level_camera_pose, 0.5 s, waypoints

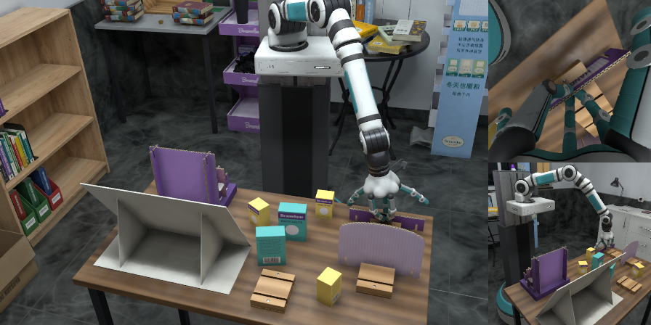R 359 987 1206, 19 98 -7, -32 0 -95, 6, tips 0 -4 142, 110 -36 130, 8 12 148, -8 12 148, -112 -36 129. Base. Camera 1035, -3 54 84, 100 6 0
R590747552519598493468500405006t500500500i500500500m500500500r500500500l500500500 B500500500

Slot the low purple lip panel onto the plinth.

R590747551519598493468500405002t500521488i501500499m497489498r504490498l501500500
